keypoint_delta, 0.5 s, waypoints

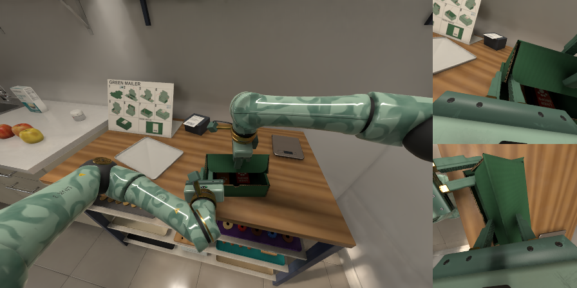R 70 348 351, -1 97 24, 2 -24 97, 47. L -35 398 337, -1 23 97, 100 -2 1, 16. Base. Head 11 39. Camera 503, 0 63 78, 100 0 0

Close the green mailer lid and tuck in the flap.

R500515487501497534501488515 L454490474510503499502494503 B500500500 E499500
